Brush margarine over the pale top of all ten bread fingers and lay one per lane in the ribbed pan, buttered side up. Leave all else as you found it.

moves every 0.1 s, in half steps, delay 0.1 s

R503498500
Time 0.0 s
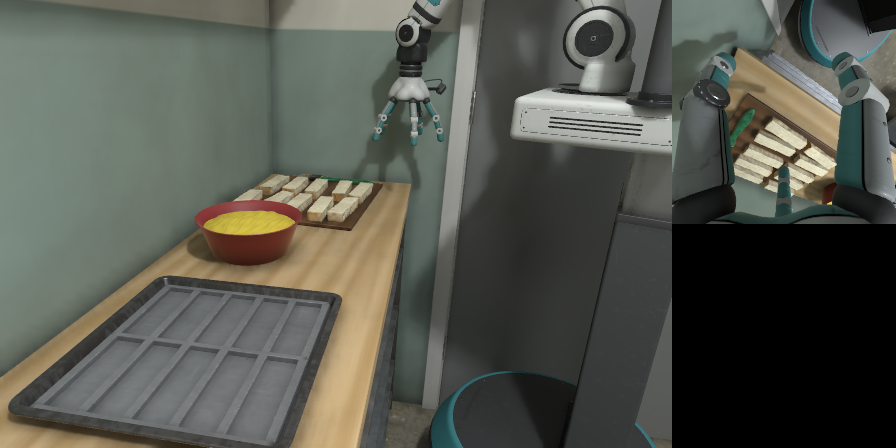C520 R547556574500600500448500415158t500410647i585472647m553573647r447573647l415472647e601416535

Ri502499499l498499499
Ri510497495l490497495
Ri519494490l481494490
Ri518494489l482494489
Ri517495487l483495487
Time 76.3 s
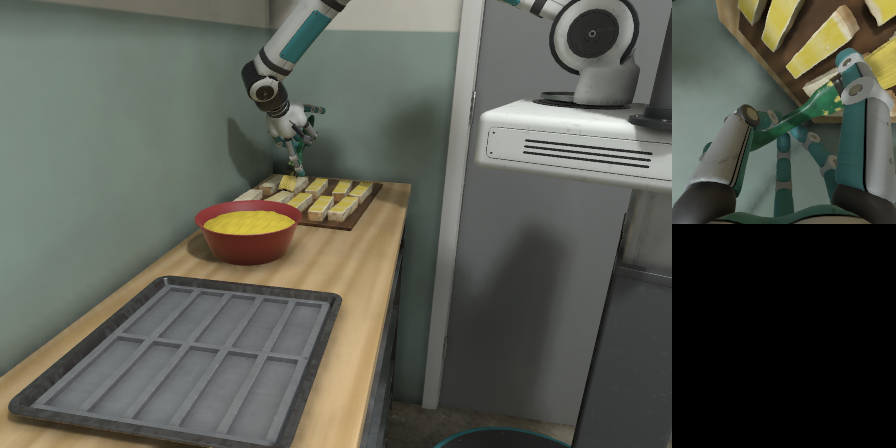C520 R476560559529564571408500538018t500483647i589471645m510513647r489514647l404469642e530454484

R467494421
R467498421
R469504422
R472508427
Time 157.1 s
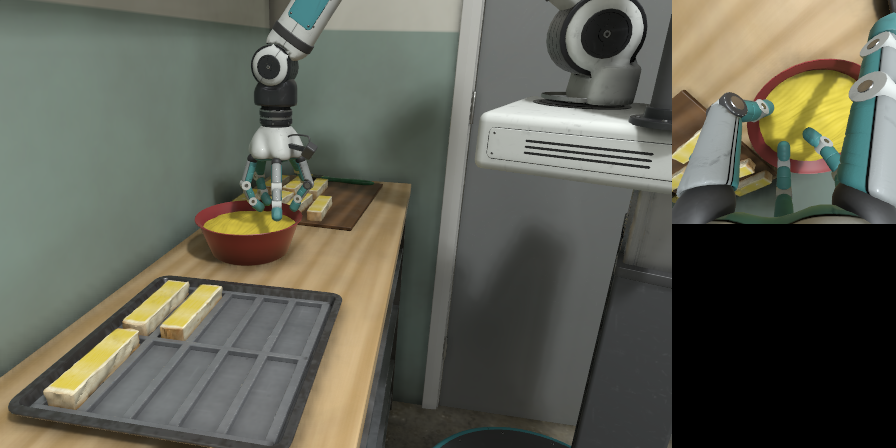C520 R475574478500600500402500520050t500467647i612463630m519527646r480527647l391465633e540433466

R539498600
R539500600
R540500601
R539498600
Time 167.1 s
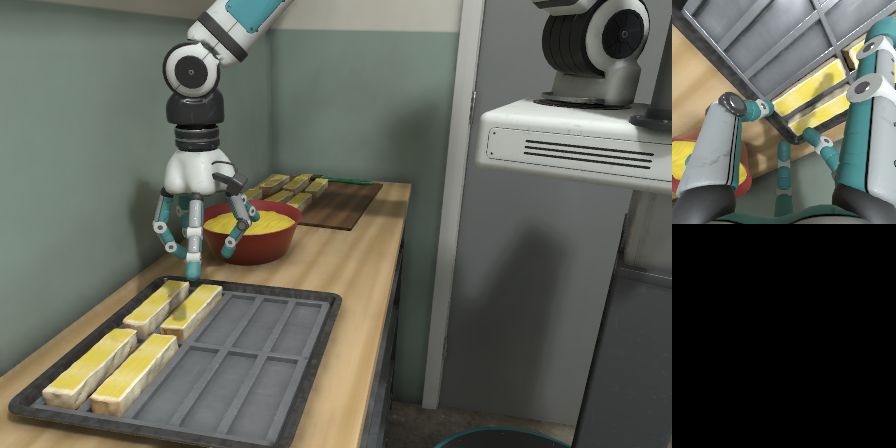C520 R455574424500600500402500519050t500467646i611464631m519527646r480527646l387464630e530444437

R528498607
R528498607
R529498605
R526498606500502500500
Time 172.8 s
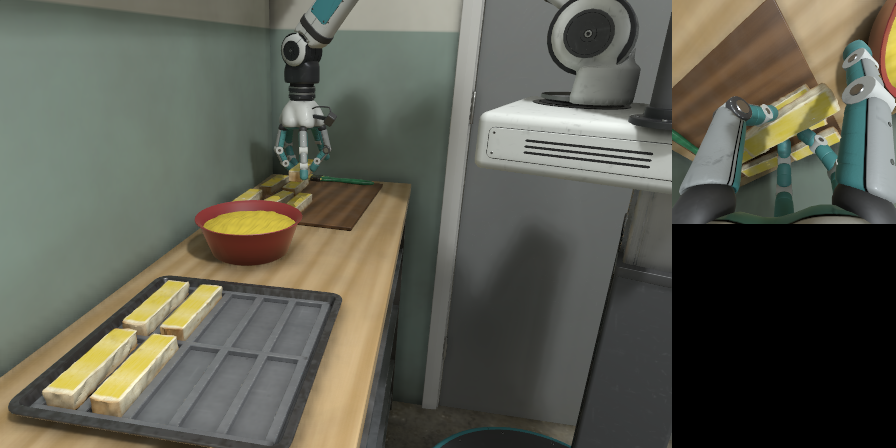C520 R481568519500600501402500521035t500475645i596469642m515521645r485521645l402468641e545434483

R486502392m499498500r501498500
R483500392
R485500393
R485500393t500503499m499497499
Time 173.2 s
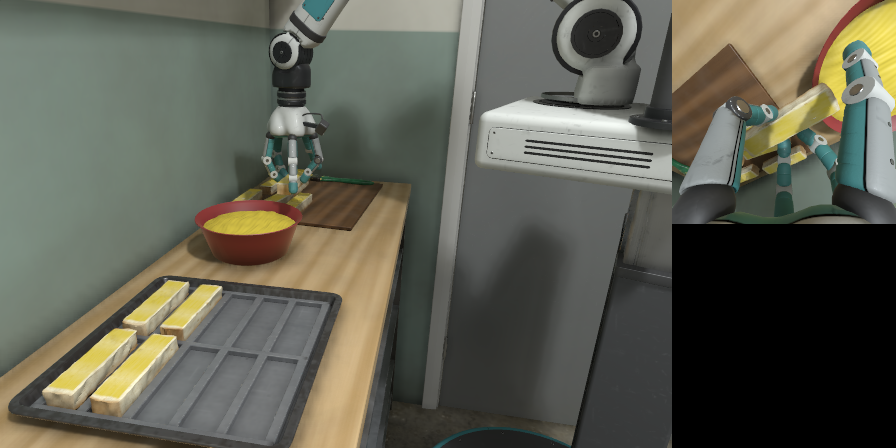C520 R477568496500600501402500520034t500475645i595469642m515521646r485521646l402468641e543431472

R486502392498498499500r501498499
R485502393
R485502393
R485500393
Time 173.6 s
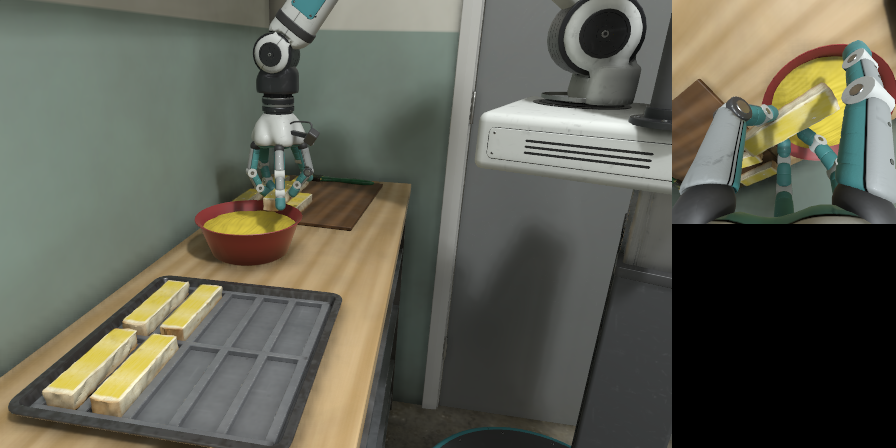C520 R473569472500600501402500520034t500475645i595469642m515520646r485520646l402468641e541431461

R486500392r501498499
R488500393
R486502395499498502500
R485502393
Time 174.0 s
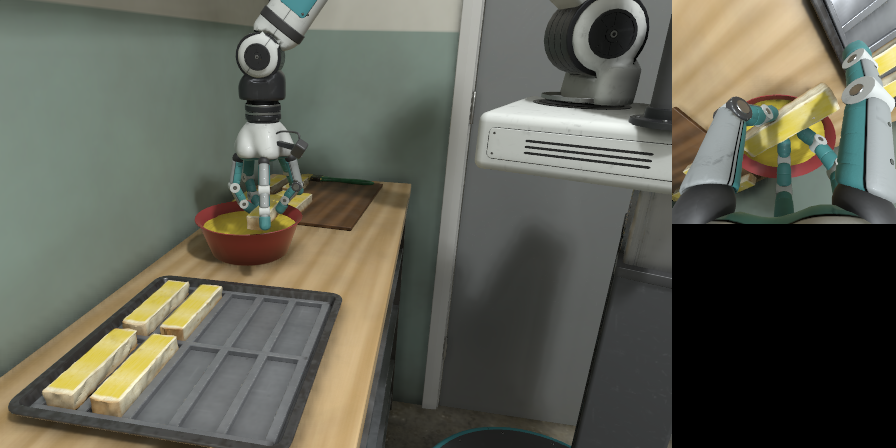C520 R470570448500600501402500519034t500475645i595469642m515520646r486520646l402468641e539432450

R483500392
R486500392
R485500393
R485500393
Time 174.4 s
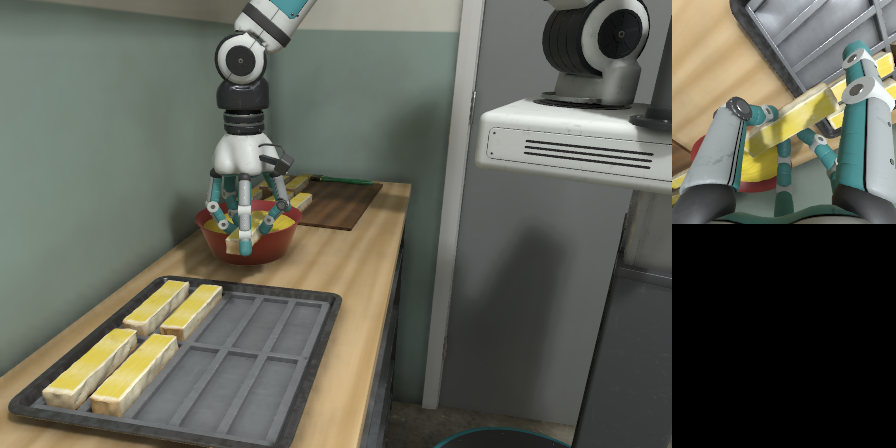C520 R466570425500600501402500519034t500475645i595469642m515520646r486520646l402468641e537435438

R487502398
R486508405
R491530433
R497554463
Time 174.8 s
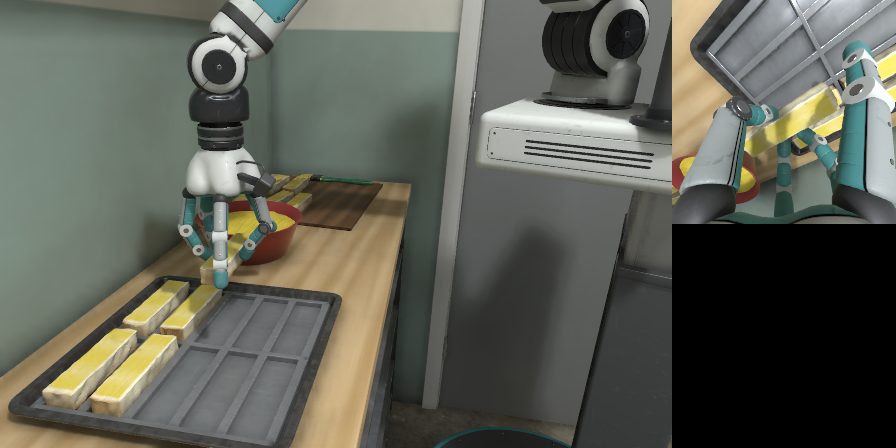C520 R463574405500600501402500519034t500475645i595469642m515520646r486520646l402468641e534442429

R500564487
R503556497499498502500
R503532500
hold
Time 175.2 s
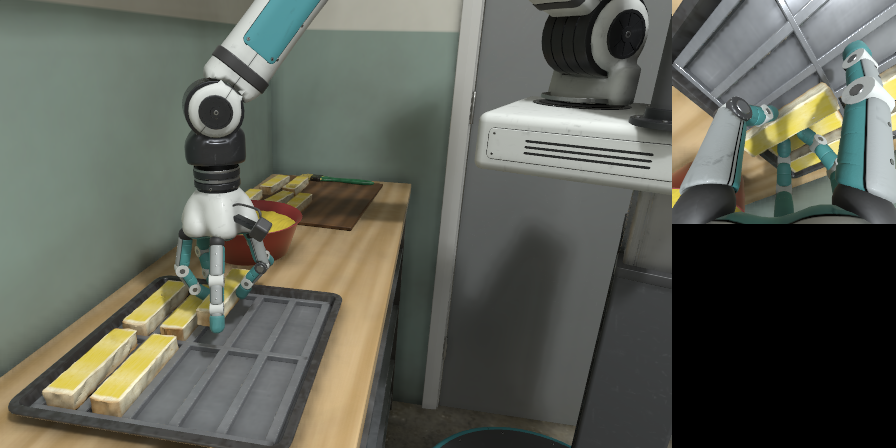C520 R463585403500600500402500518034t500475645i595469642m515520646r486520646l402468641e530449426

hold
hold
R502512501
R500526503m498498499
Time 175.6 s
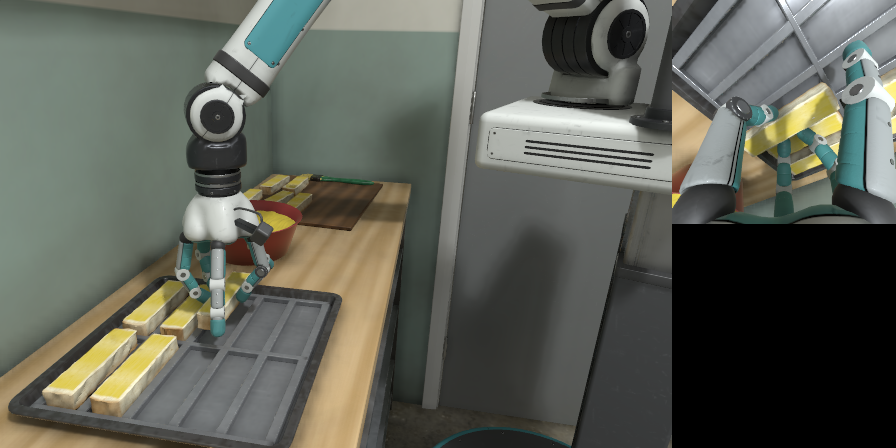C520 R463586403500600500402500518034t500475645i595469642m515520646r486520646l402468641e529449426

R502528501
R502522501m498499499l496499497
R503514500t500501500m500499500r500499500l499500499
R504506501t500499500m501500500r500501500l499500500
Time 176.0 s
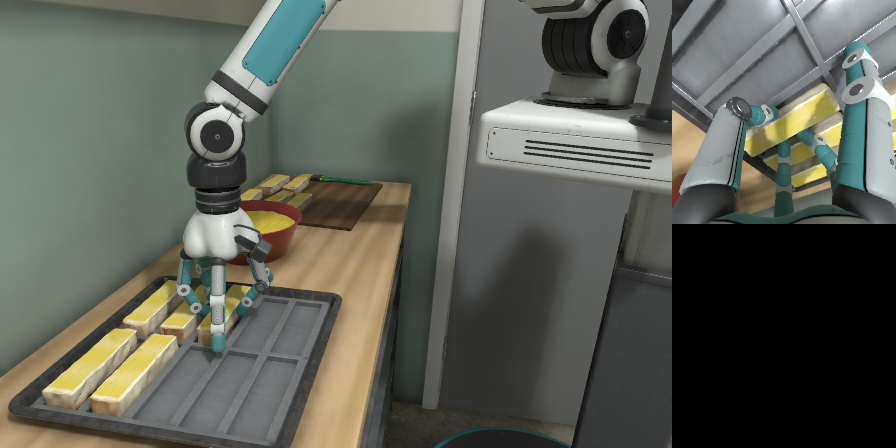C520 R462592403500600500402500518034t500475646i595469642m514520646r485520646l402468641e527453426

Rm501501500
Rt500499500m501501500r499501500l499499499
Rt500499500m501501500r499501500
R502498501t500497500i501500499m503504500r498503500
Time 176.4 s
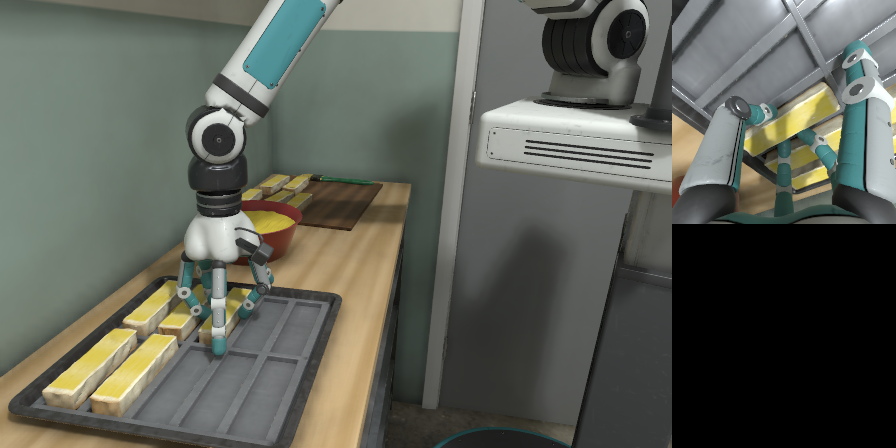C520 R463592403500600500402500518036t500473646i595469642m515521646r485521646l402468641e527453426

Rt500496500m504505500r497504500l499500499
Rt500498500r497504500
R502496501m503505501
R502472501r498503501
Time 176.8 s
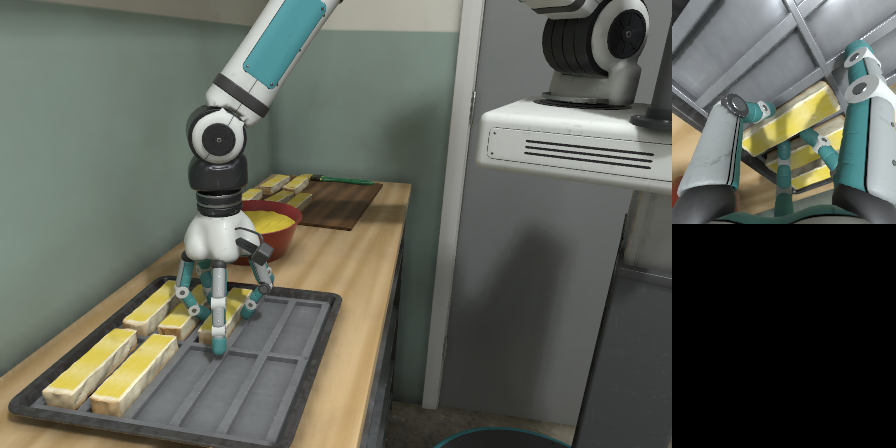C520 R463592403500600500402500518043t500470646i596469641m518524645r483524645l401468640e527453426

R502444501t500499500i502499499m503505501r497504501l498499499
R504420508t500498501i508497495m501502501r499502501l492497495
R506414521t500497500i511496493m500500501l490497493
R510436550t500498500i512496491m499499500
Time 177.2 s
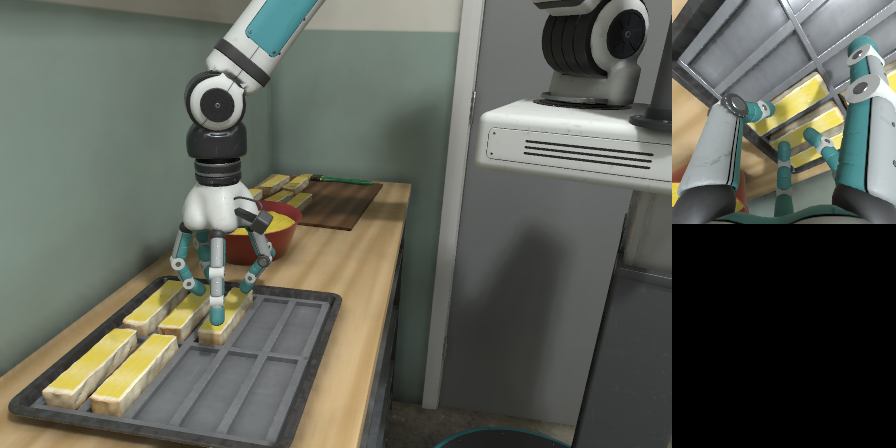C520 R463577405499600500402499518050t500468646i603466637m520528647r481527646l394465636e533443429

R513468581500502497500i508498493l495499495
R513490600i505499495l495499496
R515496607500502500500i503499497
R518498606502502501500
